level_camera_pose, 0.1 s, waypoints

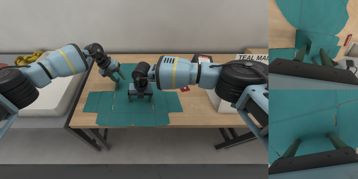R 31 503 343, 0 100 0, 100 0 0, 100. L -86 441 452, 50 87 0, 87 -50 0, 45. Base. Head 0 50. Camera 1318, 0 77 64, 100 0 0
R508626336500600500600500500100 L478610363550587500587450500045 B500500500 E500500

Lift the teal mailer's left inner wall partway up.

R508628336499600500600501500100 L471605360550587500587450500061 B500499501 E500498
